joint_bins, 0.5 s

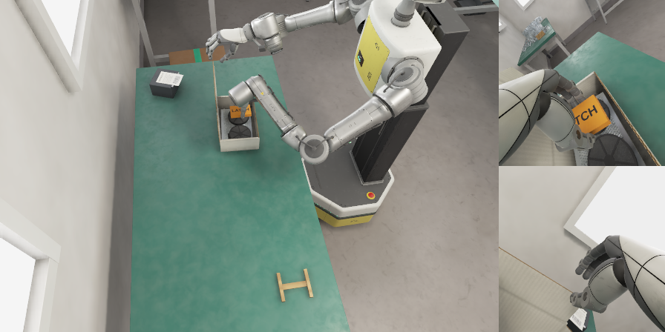R joints 58 30 -42 114 5 -96 61, 721 -93 353, 50 -3 -87, 86 -5 50, 33, tips 15 26 134, 25 75 135, 7 75 135, -11 76 131. L joints 57 28 -46 93 81 -75 -31, 632 -17 118, 0 0 -100, 6 100 0, 53, tips 13 -16 134, 25 -85 135, 7 -85 135, -11 -85 131. Torso joints 693. Base. Camera 785 1025 1296, -10 -53 -84, -99 16 1

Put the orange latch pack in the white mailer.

128 128 128 128 128 128 128 81 128 128 128 128 128 128 128 128 128 128 128 128 122 121 123 111 123 137 113 94 128 128 128 128 128 128 128 128 128 128 128 128 128 128 128 128
